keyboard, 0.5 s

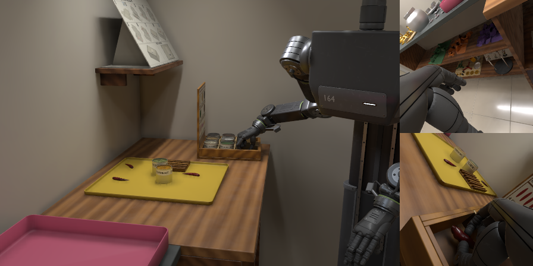R 180 501 1680, -22 97 -9, -90 -23 -38, 4, tips 14 27 90, 15 49 91, 5 38 54, -9 35 48, -18 35 43. L 384 518 897, 0 100 -1, 86 0 51, 81, tips 13 10 103, 18 -89 104, 3 -90 105, -11 -90 102, -24 -88 86. Base. Camera 521, 0 24 97, 100 0 0

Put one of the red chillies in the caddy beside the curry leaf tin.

R> r3 w1 z3 thumb -1 -7 2 index -1 6 2
